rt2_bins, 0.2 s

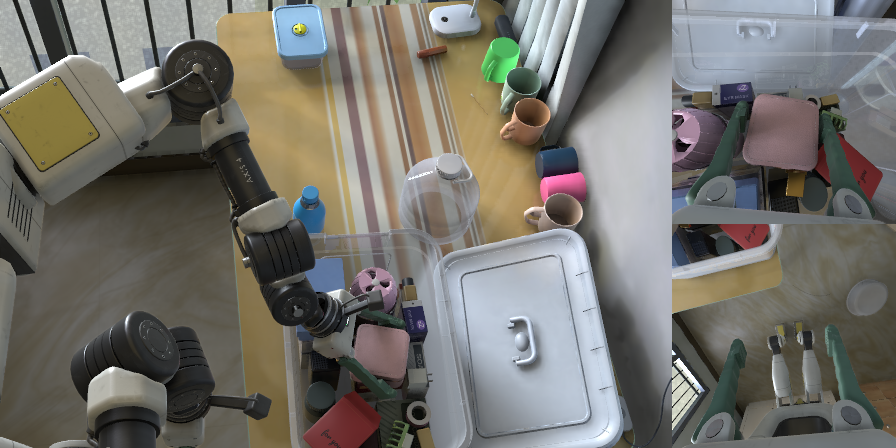R 429 1 311, 0 0 -100, 0 -100 0, 124. L 734 172 130, 68 -15 -72, -22 -98 0, 108. Camera 532 -353 1475, 8 50 -86, 100 -6 6

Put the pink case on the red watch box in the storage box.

0 128 128 128 128 128 128 0 128 128 130 128 128 128 33
